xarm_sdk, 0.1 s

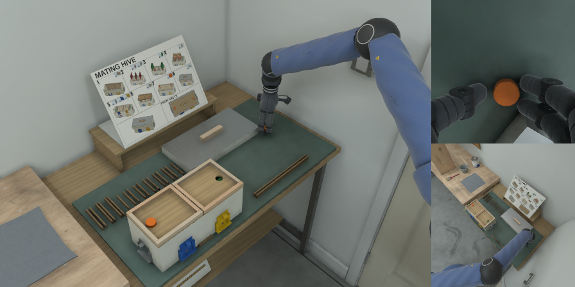R -48 -1142 39, 0 0 -100, 72 69 0, 37, tips 0 -31 176, 15 29 178, -15 29 178. Base. Camera 818 -18 1189, -36 -65 -66, -87 49 -1
arm.set_servo_cartesian([-48.5, -1141.9, 38.9, -179.7, -0.1, 134.0])
arm.set_gripper_position(206)
arm.move_thumb(0.0, -30.6, 176.3)
arm.move_index(15.2, 28.7, 178.1)
arm.move_middle(-15.2, 28.9, 178.1)
base.move(0.0, 0.0, 0.0)

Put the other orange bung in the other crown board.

arm.set_servo_cartesian([-48.6, -1141.9, 39.1, -179.7, -0.1, 134.0])
arm.set_gripper_position(176)
arm.move_thumb(0.0, -26.6, 176.3)
arm.move_index(15.2, 23.7, 178.1)
arm.move_middle(-15.2, 23.9, 178.1)
